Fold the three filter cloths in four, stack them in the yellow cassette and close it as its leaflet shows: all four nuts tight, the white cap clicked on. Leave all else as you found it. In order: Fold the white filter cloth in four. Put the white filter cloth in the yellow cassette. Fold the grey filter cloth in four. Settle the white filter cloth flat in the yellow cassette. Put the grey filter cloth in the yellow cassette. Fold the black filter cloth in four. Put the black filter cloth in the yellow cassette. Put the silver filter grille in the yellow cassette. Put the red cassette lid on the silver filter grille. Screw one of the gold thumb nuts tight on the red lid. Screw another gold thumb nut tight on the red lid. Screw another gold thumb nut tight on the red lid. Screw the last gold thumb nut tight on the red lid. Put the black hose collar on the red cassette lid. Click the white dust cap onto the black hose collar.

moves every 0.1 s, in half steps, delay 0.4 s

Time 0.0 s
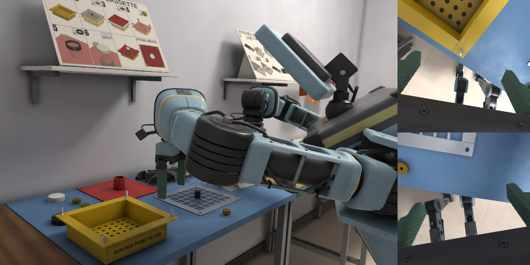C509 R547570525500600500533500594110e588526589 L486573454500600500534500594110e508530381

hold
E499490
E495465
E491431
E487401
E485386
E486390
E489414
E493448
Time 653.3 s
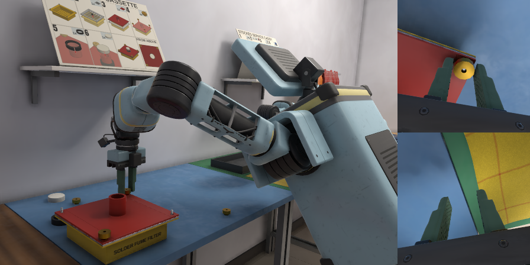C509 R573585587500600500573500568035e639537626 L449586485500600499557501582027e487508423

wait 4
L500500500500510500500
L500500500500540500500
L500500500500568500500
L500500500500580500500
L500500500499580499500
L500500500499580499500
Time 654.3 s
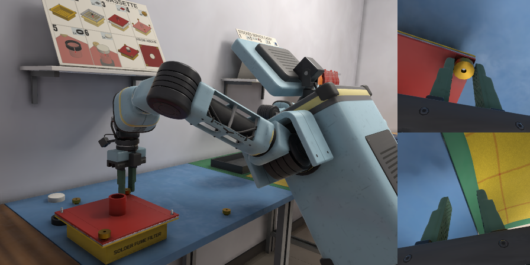C509 R573585587500600500573500568035e639537626 L449586485500600499566501575026e487508422

L500500500500582500500
L500500500500582500500
L500500500500582500500
L500500500500580500496
L500500500500582500500
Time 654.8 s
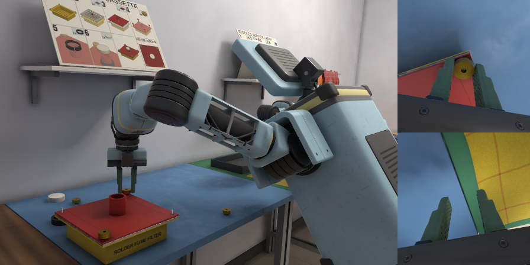C509 R573585587500600500573500568035e639537626 L449586485500600499599500510026e485513420

L500502500499582501506
L499502501500580500500
L499502501500582500500
L499500501501580501500
L499500501500580500506
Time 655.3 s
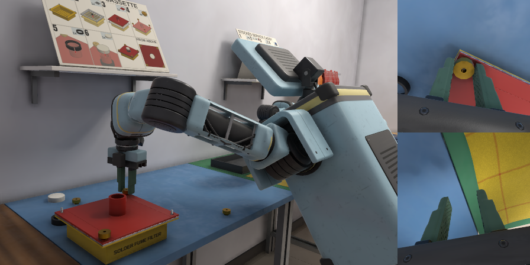C509 R573585587500600500573500568035e639537626 L449586485499600500580500440027e485516419

L500500500500496500500
L500500500500464500506
hold
L500500500500500500506
hold
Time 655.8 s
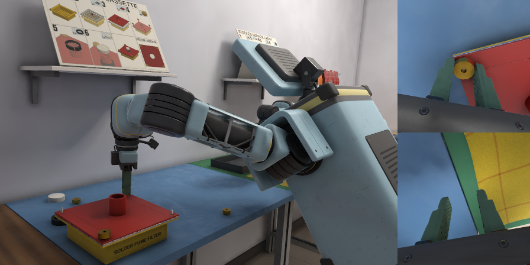C509 R573585587500600500573500568035e639537626 L449586485499600500540500408026e484518418

L500500500500500500516
hold
hold
hold
hold
L500500500500488500500
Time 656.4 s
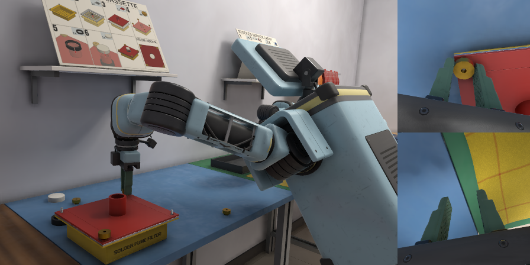C509 R573585587500600500573500568035e639537626 L449586485499600500548500412041e484517418

L500500500500450500500
L500500500500414500500
L500500500500400500500
L501498501501396501500
L500500500500398500500
L500500500500428500500
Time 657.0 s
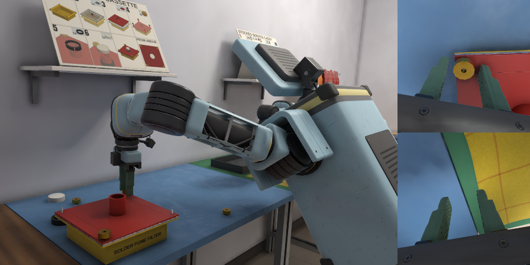C509 R573585587500600500573500568035e639537626 L449586485500600500567500426041e484516419

L500500500500468500500
hold
hold
hold
L500500500500500500496
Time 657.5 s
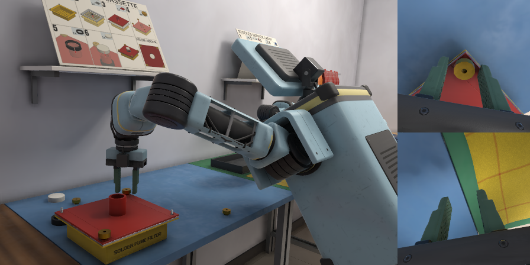C509 R573585587500600500573500568035e639537626 L449586485500600499600500496041e485513420

hold
L500500500500500500496
hold
L500500500500500500496
hold
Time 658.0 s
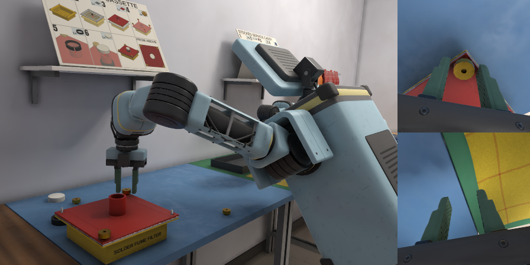C509 R573585587500600500573500568035e639537626 L449586485500600499600500497037e485513420

L500500500500500500496
hold
L500500500500500500496
hold
hold
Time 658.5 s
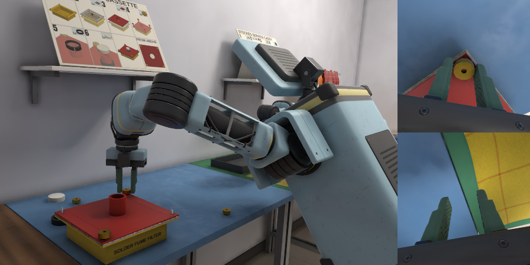C509 R573585587500600500573500568035e639537626 L449586485500600499600500497026e485513420

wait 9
L500500500500504500500
L500500500500512500500
L500500500500518500500
L500500500500522500500
L500500500500522500506
L500500500500522500500
L500500500500522500506
L500500500500522500500
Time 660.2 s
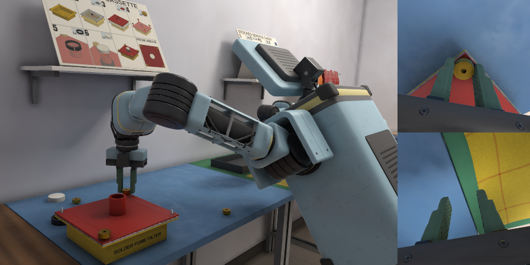C509 R573585587500600500573500568035e639537626 L449586485500600500599500488026e485514420

L499500501500522500506
L499500501500522500500
L500500500500516500500
L500500500500512500500
L500500500500510500500
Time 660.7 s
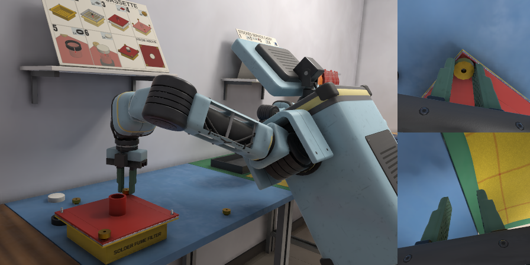C509 R573585587500600500573500568035e639537626 L449586485500600500595500469025e485514419

L500500500500500500500
hold
hold
hold
hold
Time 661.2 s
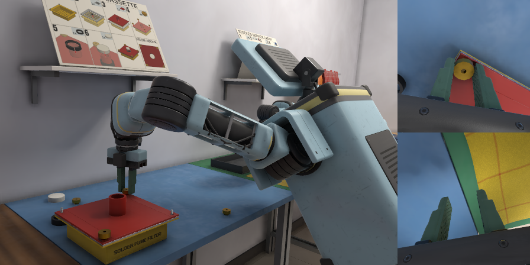C509 R573585587500600500573500568035e639537626 L449586485500600500591500458026e485515419

L500500500500500500516
hold
hold
hold
hold
hold
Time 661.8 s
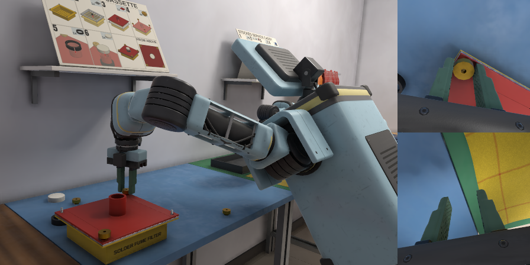C509 R573585587500600500573500568035e639537626 L449586485500600500591500459041e485515419

L500500500500496500500
hold
hold
hold
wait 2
L500500500500500500460
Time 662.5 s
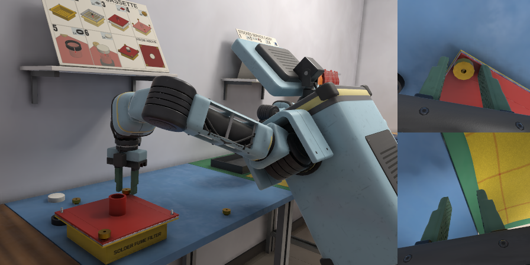C509 R573585587500600500573500568035e639537626 L449586485500600500592500461041e485515419

hold
hold
hold
hold
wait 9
L500500500500504500500
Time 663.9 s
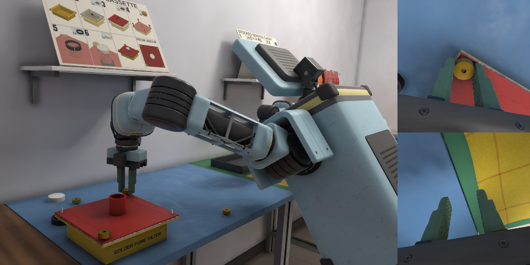C509 R573585587500600500573500568035e639537626 L449586485500600500592500461025e485515419

L500500500500512500500
L500500500500520500500
L500500500500522500500
L500500500500524500500
L500500500500520500500
L500500500500514500500
L500500500500512500500
L500500500500510500500
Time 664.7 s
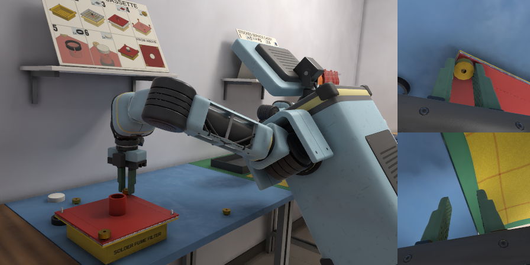C509 R573585587500600500573500568035e639537626 L449586485500600500586500448025e485515419

L500500500500510500500
L500500500500510500500
L500500500500510500500
L500500500500510500500
L500500500500500500500
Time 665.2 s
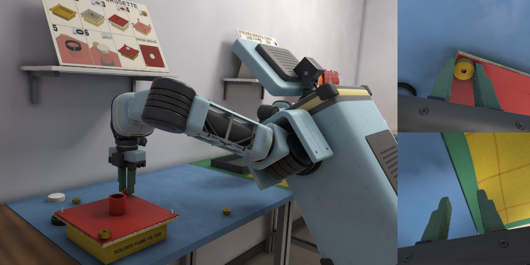C509 R573585587500600500573500568035e639537626 L449586485500600500581500441025e484516419

hold
hold
hold
hold
L500500500500500500516
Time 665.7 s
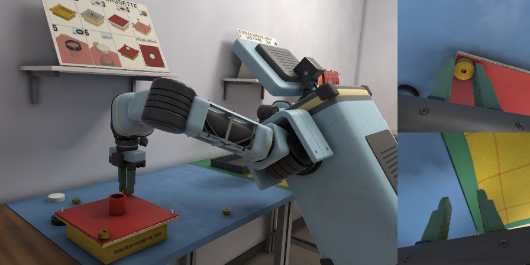C509 R573585587500600500573500568035e639537626 L449586485500600500579500439025e484516419

hold
hold
hold
hold
hold
L500500500500496500500
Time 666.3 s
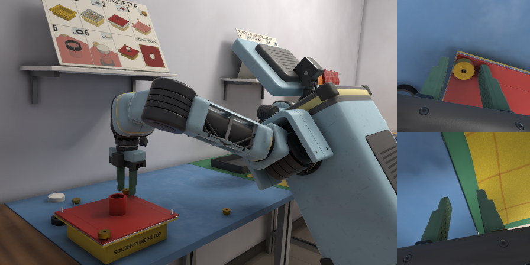C509 R573585587500600500573500568035e639537626 L449586485500600500579500439041e484516419

hold
hold
hold
hold
hold
L500500500500500500460
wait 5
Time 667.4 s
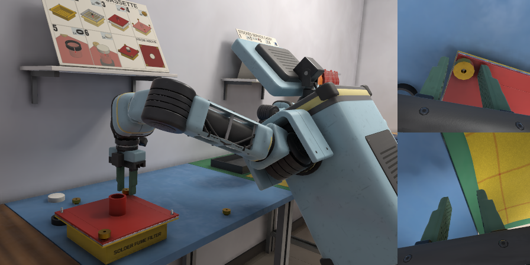C509 R573585587500600500573500568035e639537626 L449586485500600500581500441033e484516419

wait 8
L500500500500504500500
L500500500500512500500
L500500500500520500500
L500500500500522500500
L500500500500518500500
L500500500500514500500
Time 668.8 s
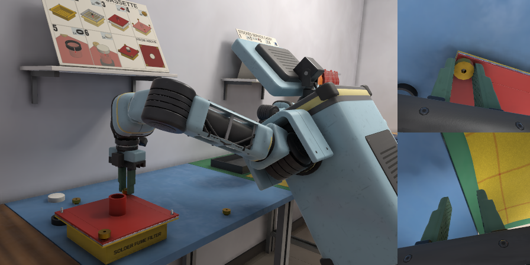C509 R573585587500600500573500568035e639537626 L449586485500600500579500439025e484516419

L500500500500512500500
L500500500500512500500
L500500500500512500500
L500500500500510500500
L501500501500510500500
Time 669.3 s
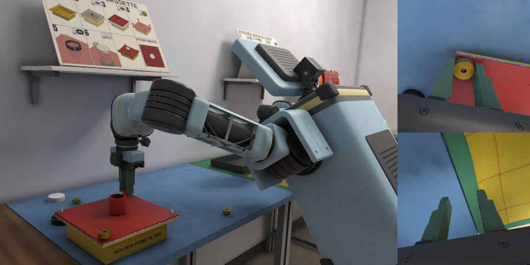C509 R573585587500600500573500568035e639537626 L449586485500600500571500430025e484516418

L501500501500510500500
L500500500500498500500
hold
hold
hold
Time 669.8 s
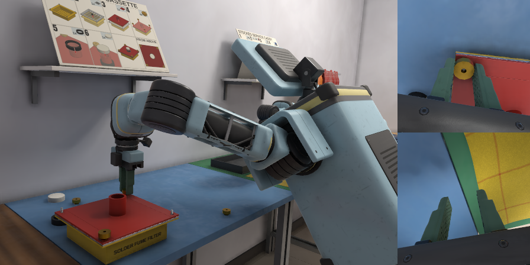C509 R573585587500600500573500568035e639537626 L449586485500600500566500425026e484516418

hold
L500500500500498500516
hold
L500500500500500500500
hold
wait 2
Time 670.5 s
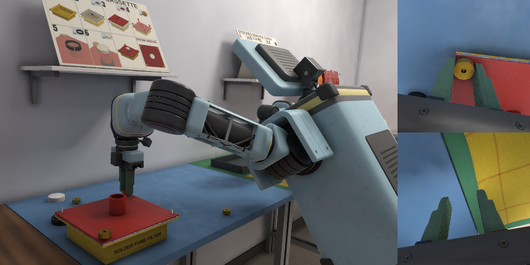C509 R573585587500600500573500568035e639537626 L449586485500600500568500427035e484516418

L500490500
L500478500500498500500
L504468502500496500500
L510468505500492500500
L522480510500484500500
L532494514500474500500
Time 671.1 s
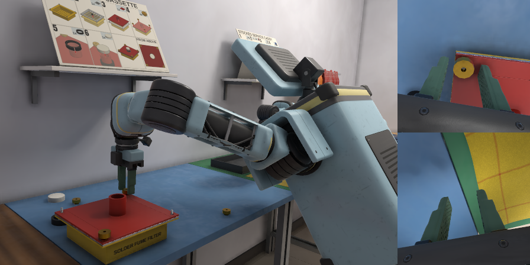C509 R573585587500600500573500568035e639537626 L449584485500600500568500427041e485516418

L539502516500470500500
L540502518500472500500
L540502518500472500500
L540502518500472500500
L540504518501472499500
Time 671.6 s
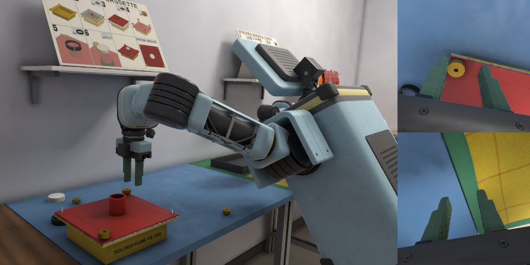C509 R573585587500600500573500568035e639537626 L455580488500600500580500440041e486513418

L542504519501470499500
L540502518500470500500
L539502519500472500500
L540502518500472500500
L542504519500472500500
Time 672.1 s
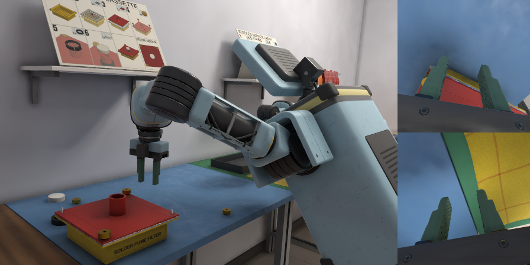C509 R573585587500600500573500568035e639537626 L466581492500600500593500463041e487509420

L544504519500472500500
L547506519501470499503
L550508517501470499500
L550508517500472500500
L551508518500472500500
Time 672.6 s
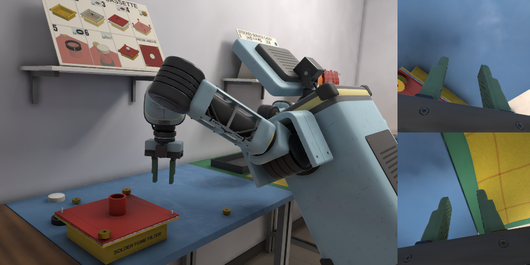C509 R573585587500600500573500568035e639537626 L477581497499600500599501489041e488504425

L550508520500472500500
L551508518501470499500e500490527
L551508518501470499500e493502522
L551510518500472500500e490506528
L550508520500472500500e491504529
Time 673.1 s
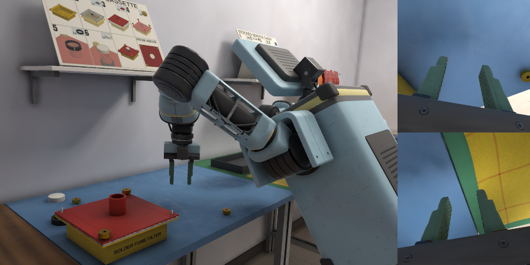C509 R573585587500600500573500568035e639537626 L491583502499600500599501516044e490498432

L551508518501470499500e493504531
L551508518501472499500e491504532
L551508518500472500500e491506538
L551508518500470500500e494506541
L551510518500470500500e492506542
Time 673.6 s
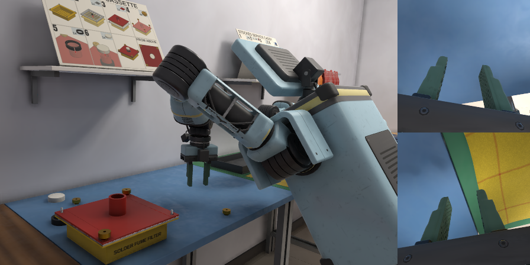C509 R573585587500600500573500568035e639537626 L505586507500600500591500542044e488498440

L549508518501472499500e495506542
L543508515501476499500e494510538
L536506513500480500500e491514532
L528504510500484500500e493512525
L519502507501488499500e495510515
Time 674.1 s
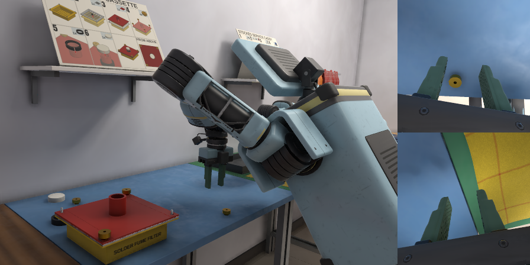C509 R573585587500600500573500568035e639537626 L518588512499600500576501564044e487499451

L511502503e497506508
hold
hold
hold
B498502500
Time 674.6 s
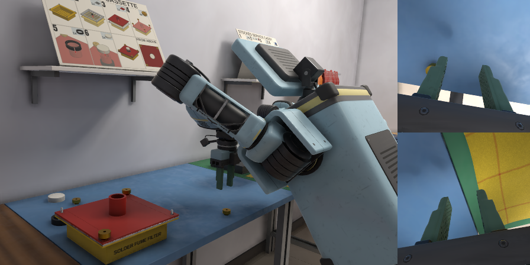C509 R573585587500600500573500568035e639537626 L525589514500600500567500574044e485502457

B491509500
B482517500
L500498494500500500500 B476524500
L500498494 B474525500
B478522500
B486514500
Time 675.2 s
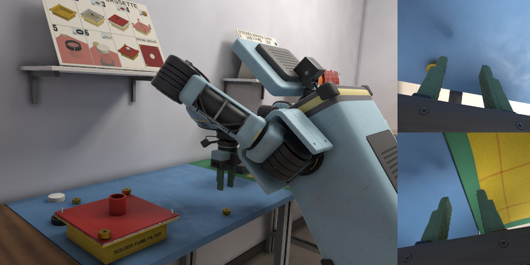C509 R574586582501600500573500568035e639537621 L525589510500600500567500574044e485502452

hold
hold
hold
hold
hold
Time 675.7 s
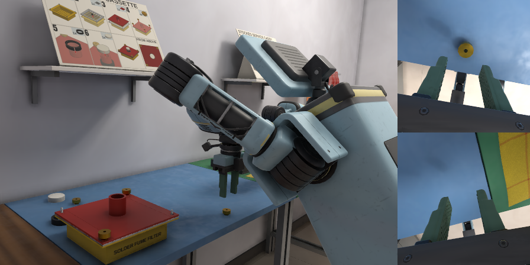C509 R574585568500600500573499568035e640537608 L526589496500600500567500574044e486502439

hold
hold
L499504501e496508501
L499510501500500500497e490518504
L499516501e487524506
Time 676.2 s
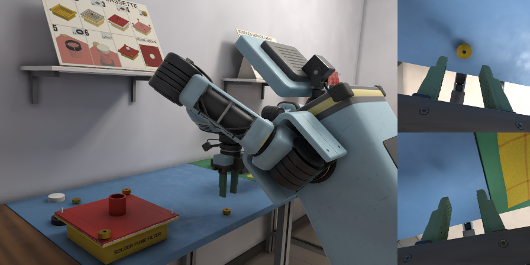C509 R574585569500600500573500568035e640537609 L526589497500600500567500574044e486502440

L497522503e485526508
L497528503e481536509
L499532501e480544510
L499530501e483538508
L499526499e487534506
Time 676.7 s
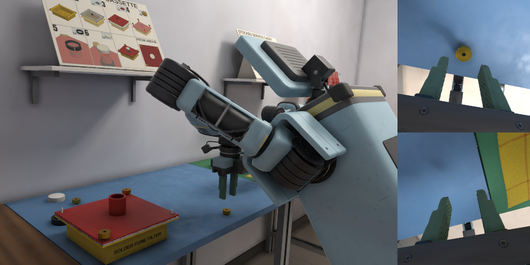C509 R574585569500600500573500568035e640537609 L525592497500600500567500574041e484506441

L500518500e489526502
L500512500e493524504
L500506500
hold
hold
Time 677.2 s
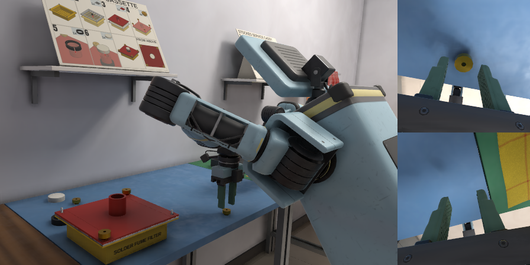C509 R574585569500600500573500568035e640537609 L525599497500600500567500574041e479516443

L500500500500500500497
L500504500500500500497
L500506500e494516500
L500510500
L500512500501500499497
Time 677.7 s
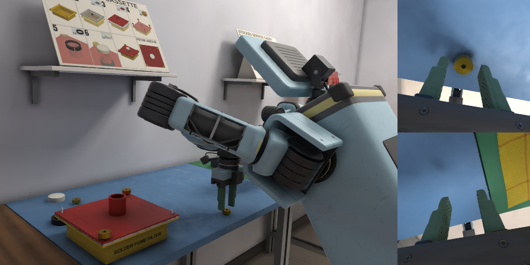C509 R574585569500600500573500568035e640537609 L525600497500600500567500574038e479517443

L500512500
L500510500
L500510500
L500510500e496516501
L500508500e494520500
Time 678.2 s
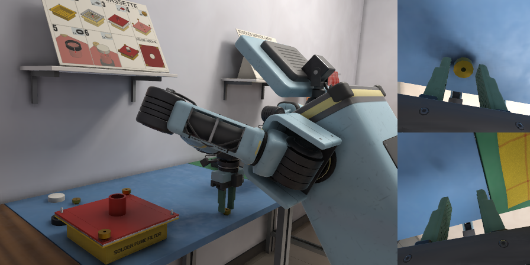C509 R574585569500600500573500568035e640537609 L525603497500600500567500574035e478521443

Le497512500
hold
hold
L500500500499502501495
hold
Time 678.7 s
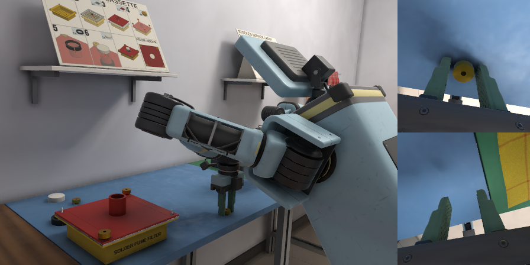C509 R574585569500600500573500568035e640537609 L525605497500600500567499574035e477524443

hold
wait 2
L499500501500500500494
hold
L500500500500500500494
hold
